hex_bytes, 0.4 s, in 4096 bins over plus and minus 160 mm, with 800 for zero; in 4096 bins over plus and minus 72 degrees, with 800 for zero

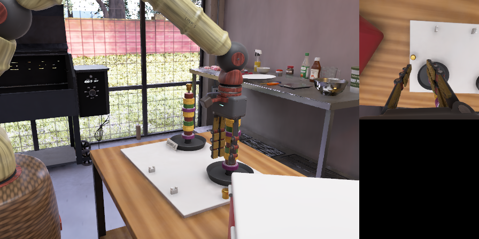R 135 347 812, -2 100 1, -57 -2 82, 46. Camera 487, 0 29 96, 100 -1 0

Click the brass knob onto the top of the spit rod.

8876D0B288067F885CA72
